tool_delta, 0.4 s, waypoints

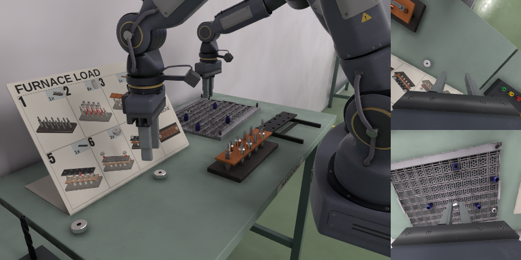R 45 317 1096, -1 100 0, -59 -1 -81, 16. L -92 272 549, 0 100 0, -13 0 -99, 44. Base. Camera 418, 0 39 92, 100 1 0

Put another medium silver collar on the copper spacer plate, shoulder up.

R619587485500500500484 L500500500 B500500500
